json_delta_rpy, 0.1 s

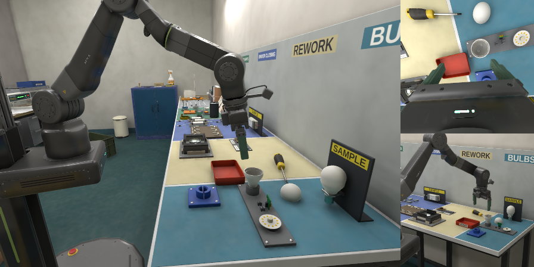R 607 -334 949, 22 4 -98, -38 -92 -12, 110. Camera 309 -865 1169, 29 91 -29, 95 -31 -2

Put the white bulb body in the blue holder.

{"arm": {"position": {"x": 4.7, "y": -9.9, "z": -5.3}, "rotation": {"roll": -1.9, "pitch": -1.2, "yaw": 2.8}}}
